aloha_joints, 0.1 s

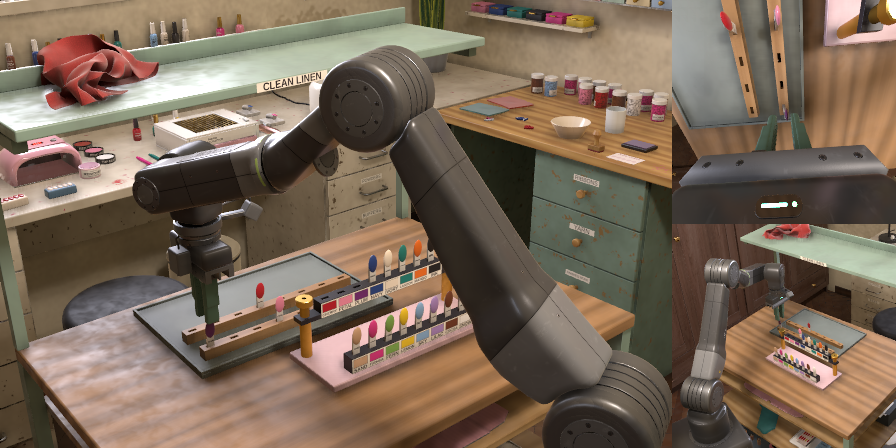R joints -41 47 61 0 73 114, 564 348 87, 0 0 -100, -96 -29 0, 19. Torso joints 406. Base. Camera -573 523 706, 87 -30 -39, -33 -94 -3
[-0.712, 0.816, 1.060, -0.003, 1.267, 1.991, 0.18, 0.406, 0.000, 0.000, 0.000]

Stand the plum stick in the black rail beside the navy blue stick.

[-0.713, 0.820, 1.071, -0.003, 1.251, 1.992, 0.18, 0.406, 0.000, 0.000, 0.000]
